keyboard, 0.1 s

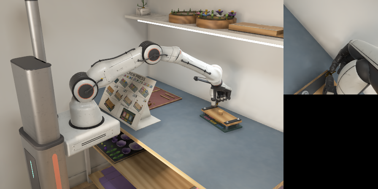R 457 743 1592, 2 100 2, 58 -3 81, 4, tips 24 48 154, 25 84 156, 9 62 105, -15 57 93, -30 56 84. Base. Camera 799, 0 38 92, 100 1 0

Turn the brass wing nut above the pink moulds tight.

> a1 r1 s1 e4 x1 ring -1 0 1
